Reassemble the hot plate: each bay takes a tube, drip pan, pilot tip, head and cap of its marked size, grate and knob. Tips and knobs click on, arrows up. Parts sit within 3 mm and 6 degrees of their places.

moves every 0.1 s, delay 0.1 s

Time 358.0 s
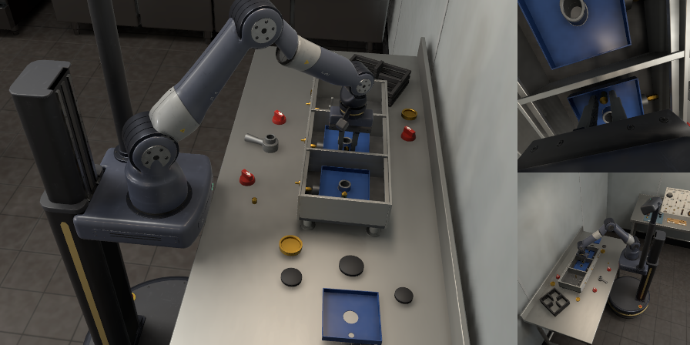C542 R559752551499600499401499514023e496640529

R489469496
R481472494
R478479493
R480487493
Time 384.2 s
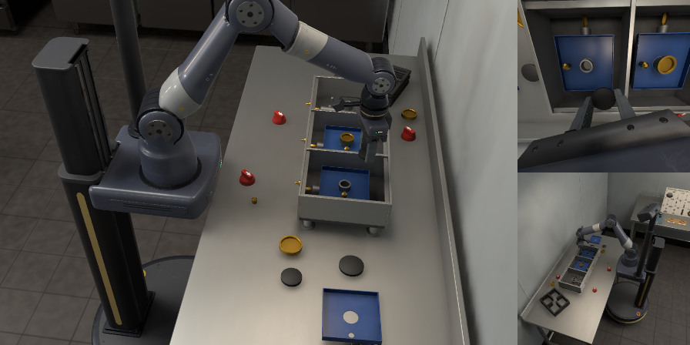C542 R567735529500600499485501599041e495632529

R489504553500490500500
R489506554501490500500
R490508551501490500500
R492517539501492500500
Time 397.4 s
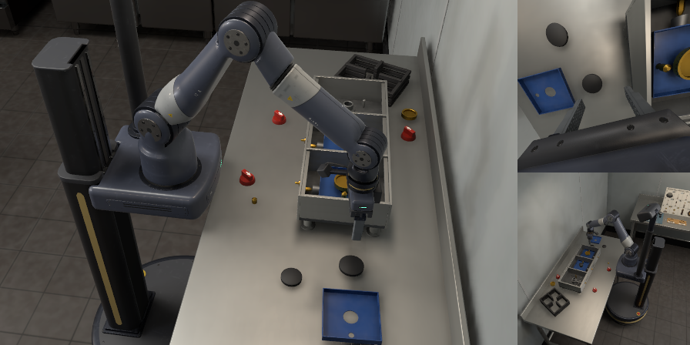C542 R554748474500600500507500600076e493635505

R499543482499506500500
R499537490
R499520496500501499500
R499506499
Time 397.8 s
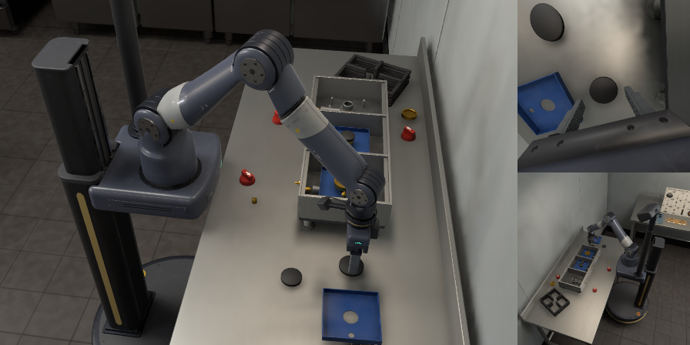C542 R554765467499600500514501599076e501646497

hold
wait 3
R500499501
hold
hold
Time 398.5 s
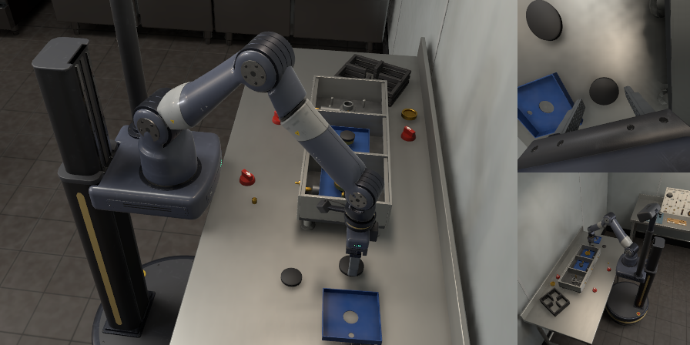C542 R554766467500600500514500599076e502647497

hold
R499506501
R499513501
R499515500
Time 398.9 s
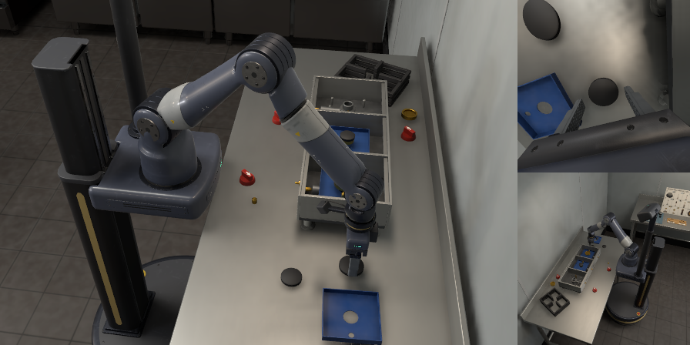C542 R554769467500600500514500599076e503648496

R499513500
R499508500
hold
hold
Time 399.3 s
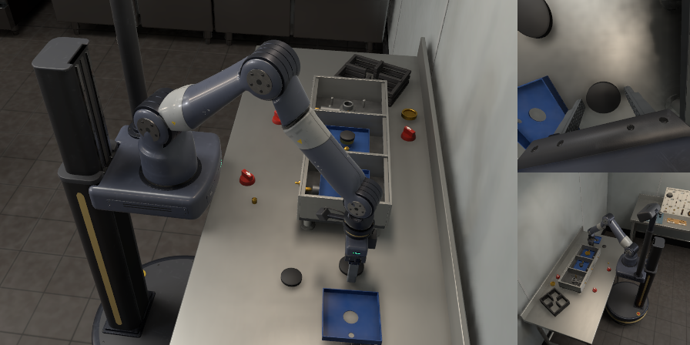C542 R554773467500600500514500599076e504651495

R499500500500500500460
R499500500500500500460
R499499500500500500460
R499499501500500500460
R499499501500500500490
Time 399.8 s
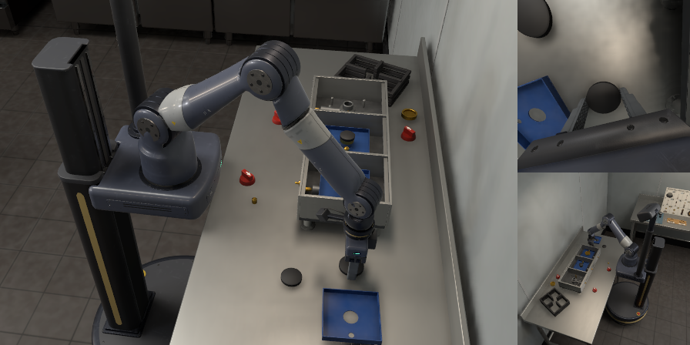C542 R554773467500600500514500599060e504651495

R499499500500500500490
R499499500500500500490
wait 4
R499482502
R499464504500499500500
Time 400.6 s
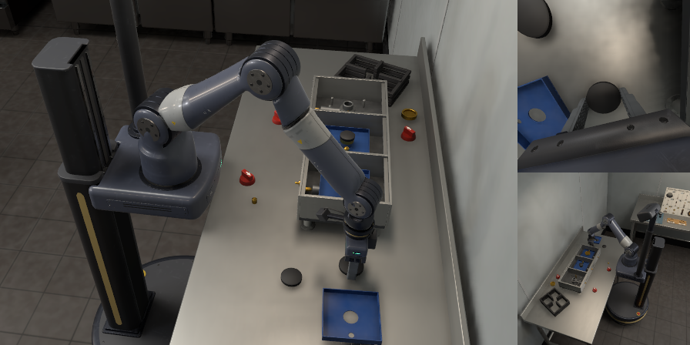C542 R554773467500600500514500599059e504651495

R499454510500497500500
R499453515500496500500
R499454519500495500500
R499456523500493500500
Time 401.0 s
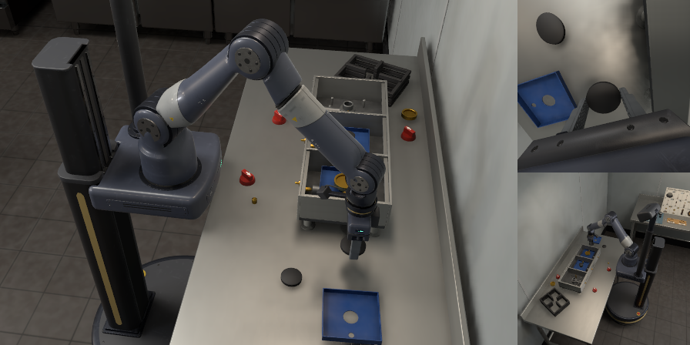C542 R554755471500600499510501599059e497640501

R499460528500491500500
R499465533500490500500
R499474539500489500500
R499486544500487500500
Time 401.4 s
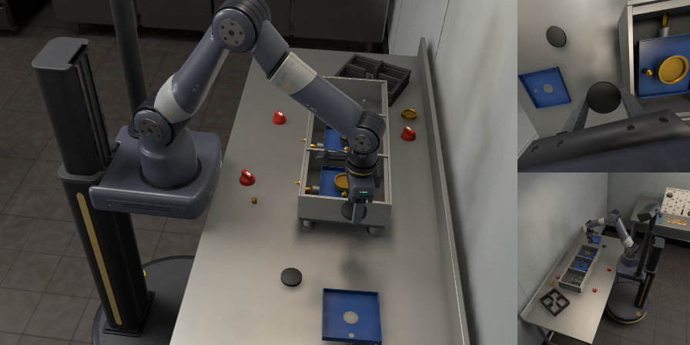C542 R554736485500600499495501600059e488629513

R499495547501486500500
R499501547501486500500
R500507546500486500500
R500512544500487500500
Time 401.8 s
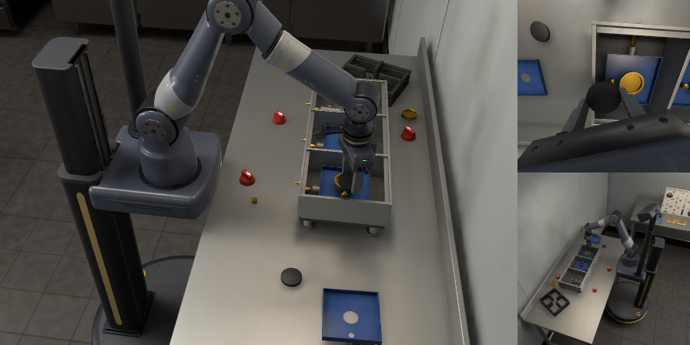C542 R554735504500600499477501597059e486627520

R499520532501491500500
R499524516501495500500
R499516506
hold
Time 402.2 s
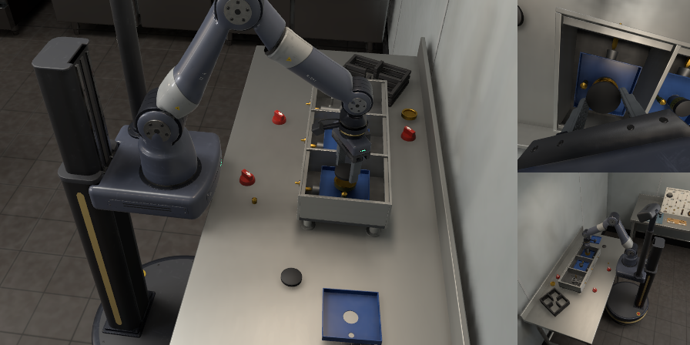C542 R554744518499600500462500593059e491630525

R499499500
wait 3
R499499499
R499499498
hold
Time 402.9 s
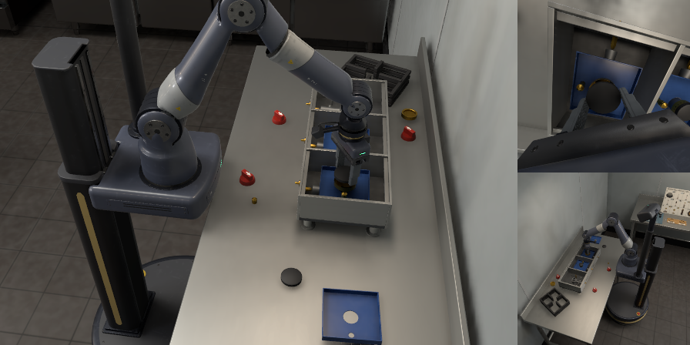C542 R554745518500600500463500593059e491630525

hold
hold
R499503500
R499507500
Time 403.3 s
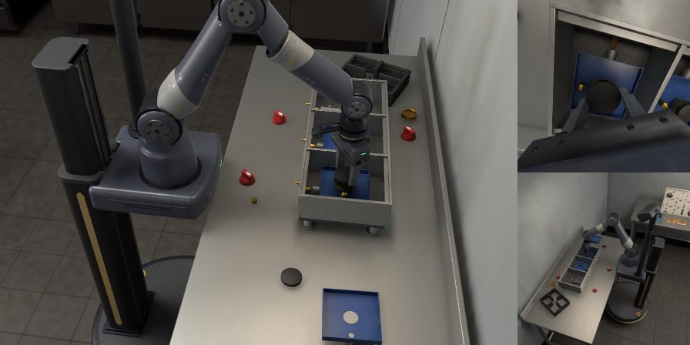C542 R554746518500600500463500593059e492630525

R499508500
R499507500500500500500
R499504500
hold
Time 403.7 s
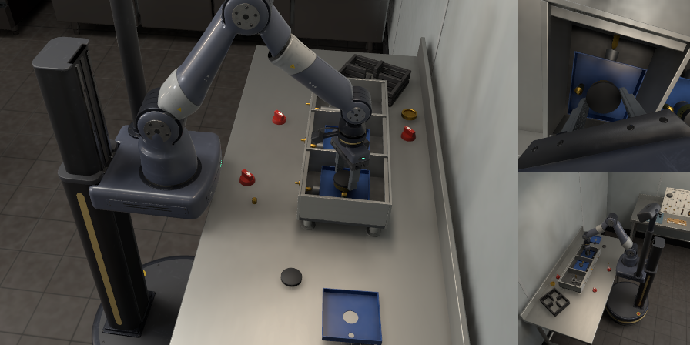C542 R554749518500600500463500593059e493631525

hold
hold
R499501500500500500510
hold
R499500499
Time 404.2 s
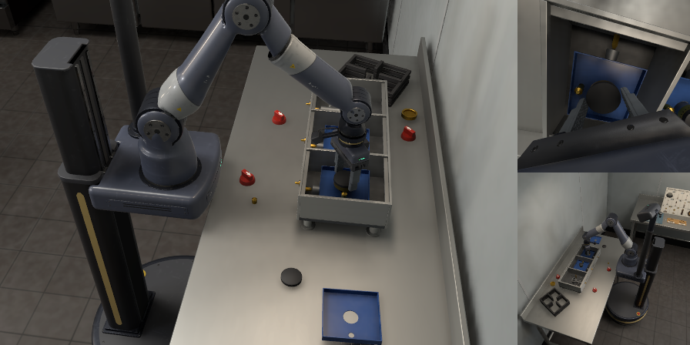C542 R554749518500600499463501593069e494631525

hold
hold
hold
R500481496500499500500
R500465489500496500500
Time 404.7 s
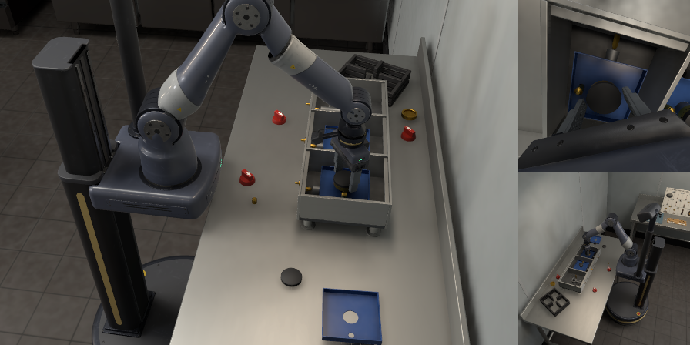C542 R554748518499600499462500593069e492630525

R502469473500490500500
R504482458500485500460
R506489451500483500460
R506492448500482500460
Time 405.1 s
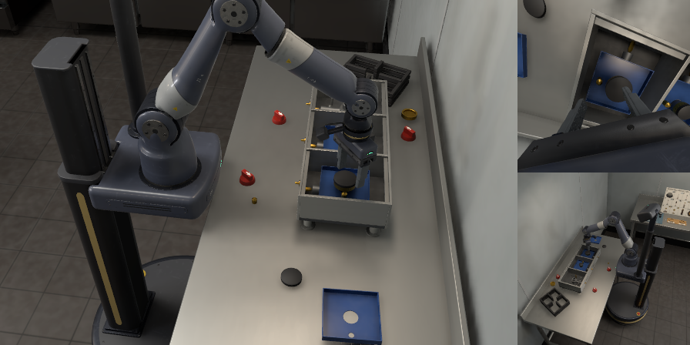C542 R556737504500600499447500585059e489629519

R505494450500482500465
R505496450500481500500
R506498450499481500500
R506500450499482500500
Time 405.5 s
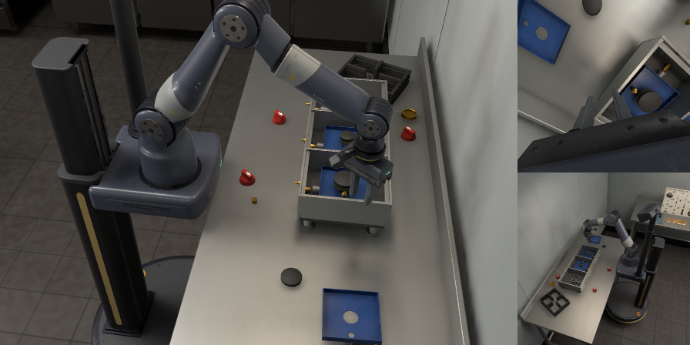C542 R558734485499600500428499569028e491632511

R506503450500482499500
R505507450500482499500
R505513451499482500500
R505519452499483500500
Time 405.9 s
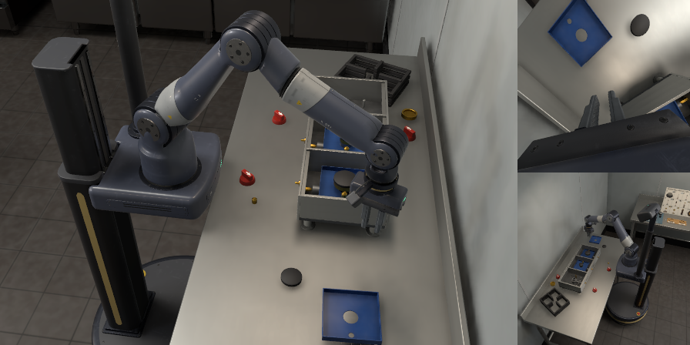C542 R561737459499600500410499544020e497642497

R505526457499484499500
R505532459499485499500
R504536464500487500500
R503539467500488500500
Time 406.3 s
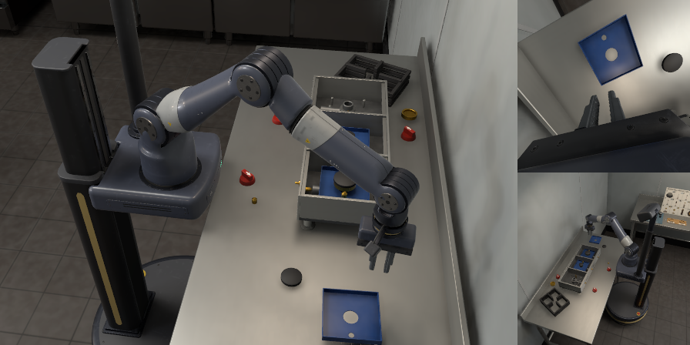C542 R563747442500600499403500524020e501652488

R502539476499491499500
R502533486499495499500
R501519494
R500505499500499500500
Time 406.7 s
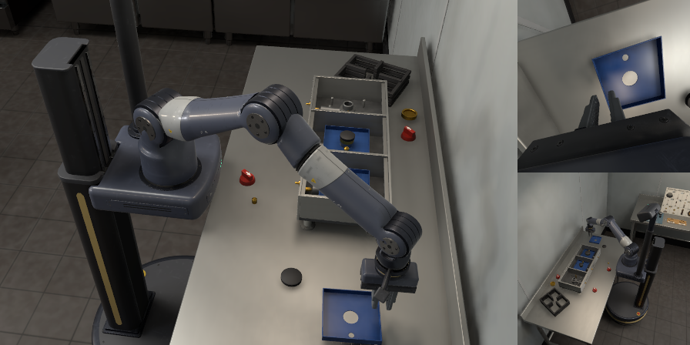C542 R564765431499600500400499510020e506668479

hold
R499499501
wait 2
R499499501
R499499502
hold
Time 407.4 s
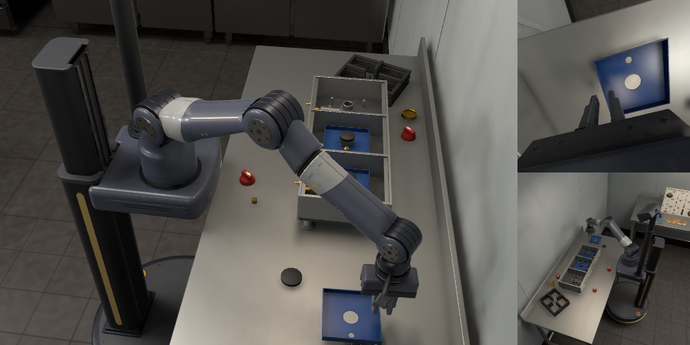C542 R565766431499600500400499509020e506669479

hold
hold
R499506500
R499513500
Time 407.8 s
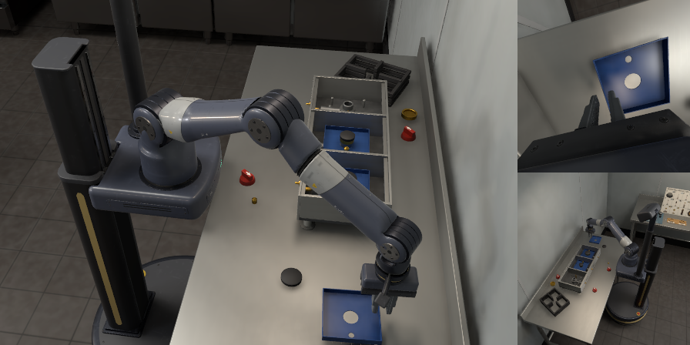C542 R565766431499600500400499509020e506668479

R499516500
R499514500499500499500
R499509500
R499502501
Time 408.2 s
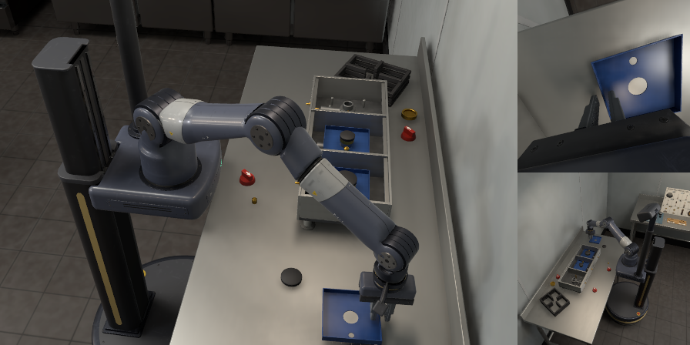C542 R564773431500600499400500509020e507672478

R499499501500500500500
R499499500500500500480
hold
hold
hold
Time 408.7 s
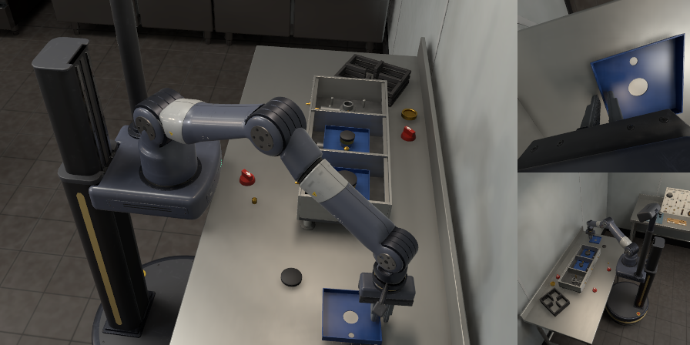C542 R564773431500600499400500509007e507672478

hold
hold
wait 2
R500480506
R501462514
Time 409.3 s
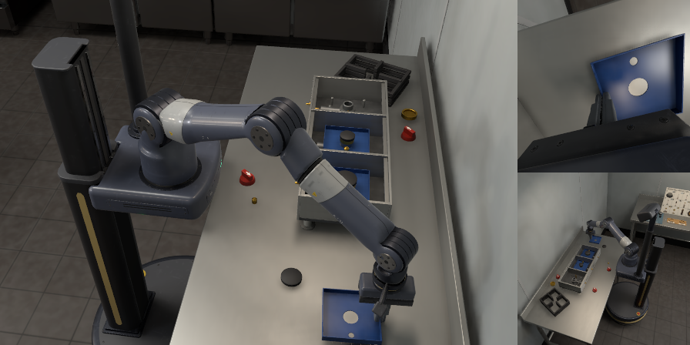C542 R564773431500600499400500509001e507670479

R502458528
R502466540
R503468545
R503468546500501500500
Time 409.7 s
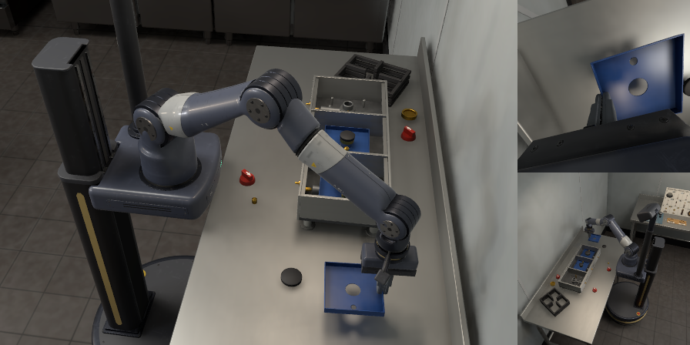C542 R566758442500600499400500509001e505658486

R504468546
R504469545
R503470545501500501500
R503471547
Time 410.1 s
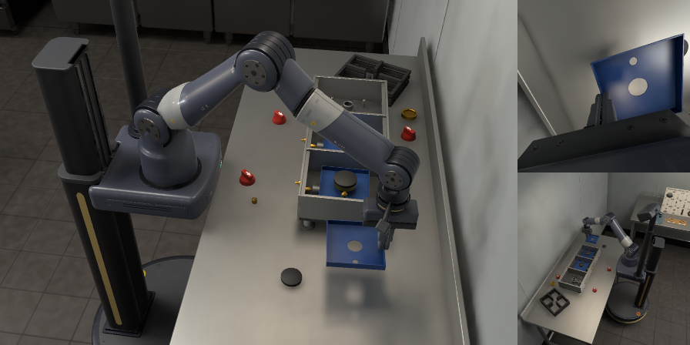C542 R568742465500600499401501510001e500643502

R504476548
R504479550500501500500
R504484551
R504488553
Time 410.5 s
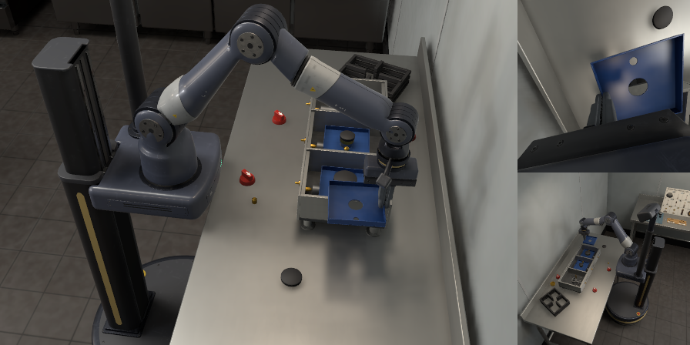C542 R571732487500600498401501511001e497636513

R504493553
R504496554
R505498553
R505499553501501500500
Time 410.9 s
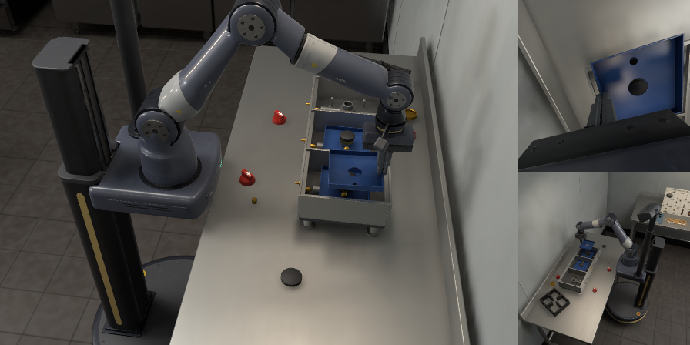C542 R573730511501600498401501511001e497634524

R504499554
R504499555
R504499553
R505499554
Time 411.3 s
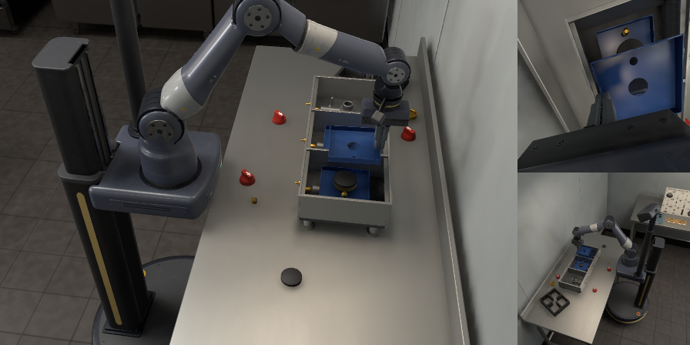C542 R576730532501600499401501512001e498635532

R504499554500501500500
R504499553
R505499554
R504499553
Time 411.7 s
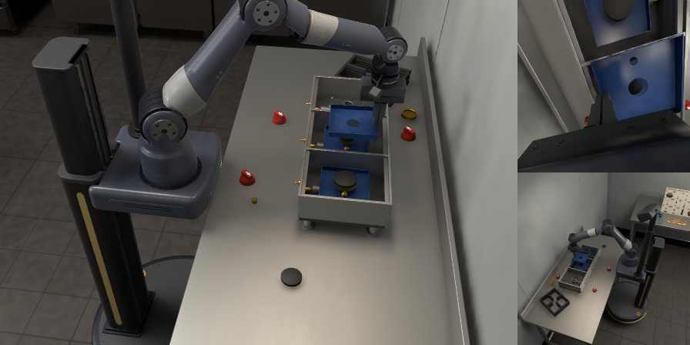C542 R578730556501600498401501513001e501638543

R504499553
R504499552
R504502553501501500500
R504506551
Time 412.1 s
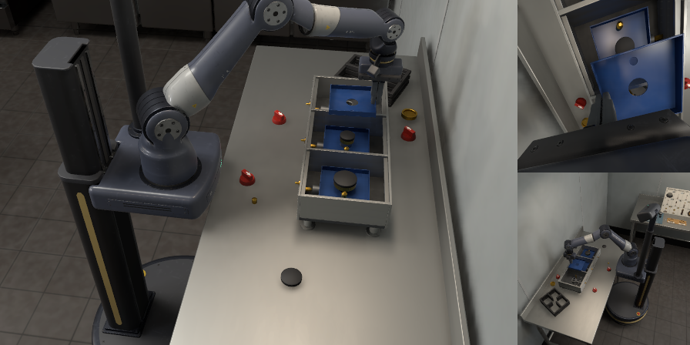C542 R581730583501600498401501514001e505647557

R504516547
R503527540
R502534525
R500534512500500500500
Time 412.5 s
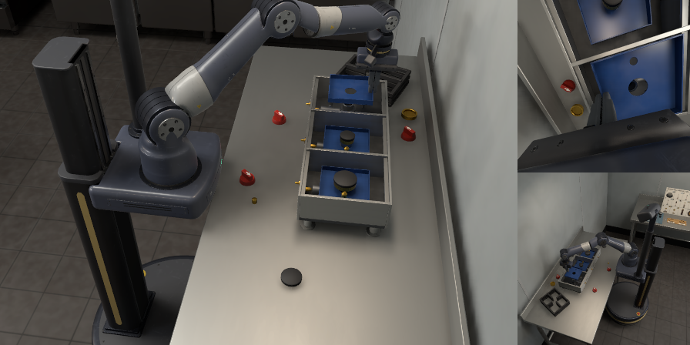C542 R583740603501600499401501514001e510660567

R499520503
R499505500
hold
hold
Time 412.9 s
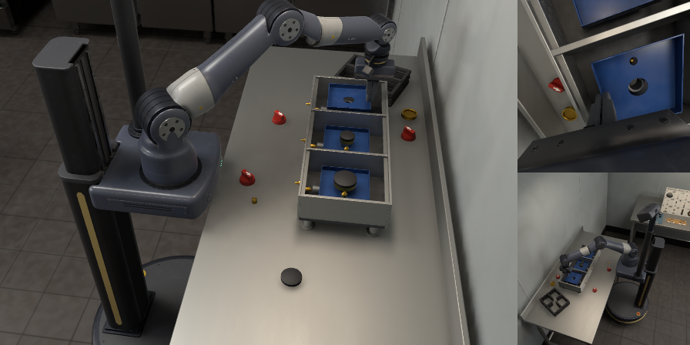C542 R584748605501600498401501514001e511662568

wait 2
R499499498
R499499497
hold
R498498499
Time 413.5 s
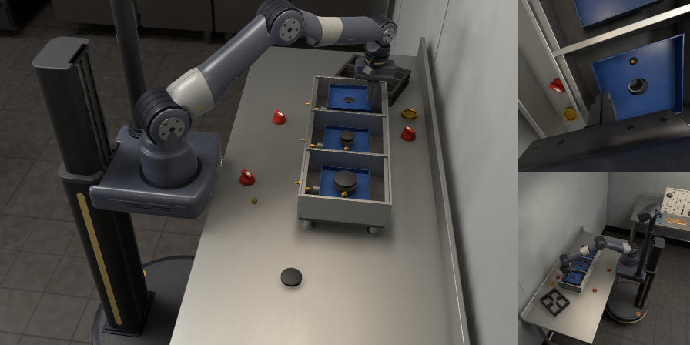C542 R584748604501600498401501514001e511662568

hold
hold
R499504500501500501500
R499510500
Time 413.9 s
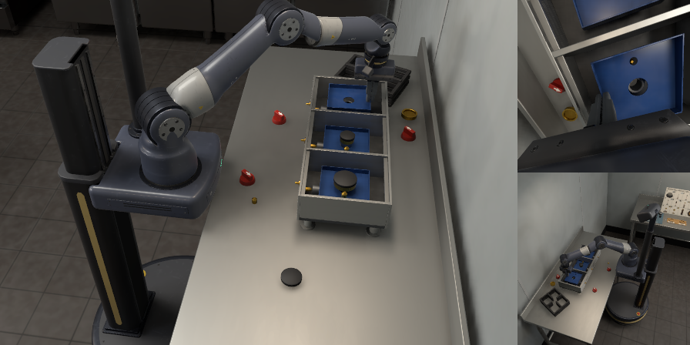C542 R583748605501600499401501514001e511662568

R499512500500500501500
R498510500
R498509500
R499508499
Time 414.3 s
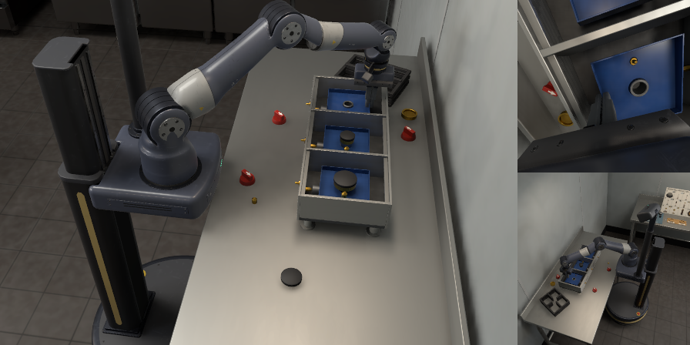C542 R583754605500600499401500514001e513665569

R499505499
hold
hold
R499500499500500500513
hold
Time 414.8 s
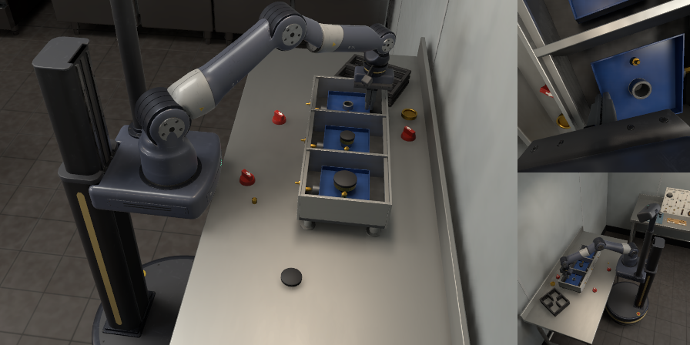C542 R583755605500600499401500514001e513666569

hold
hold
hold
hold
R498479499
